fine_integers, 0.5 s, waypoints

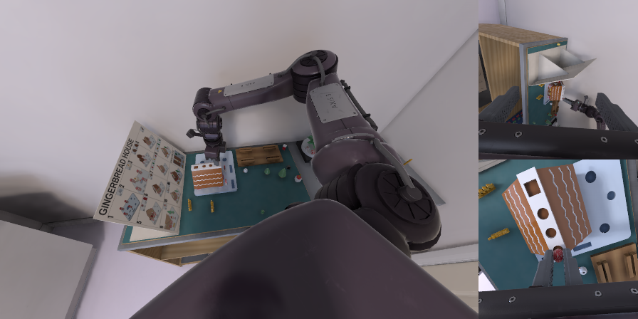R 505 -229 158, 0 0 -100, 70 -71 0, 14. L 262 440 365, 66 -56 -50, 45 -23 86, 110. Base. Head -38 52. Camera 113 -45 711, 48 -38 -79, -61 -79 0
50549,-22873,15826,29053,11929,58,1352,26228,43980,36454,18738,10051,4509,11000,0,0,0,-6617,9075

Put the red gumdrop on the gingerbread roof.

50616,-22887,14763,29057,11934,58,0,26221,43975,36457,18743,10045,4521,11000,-2,0,1,-6614,9074
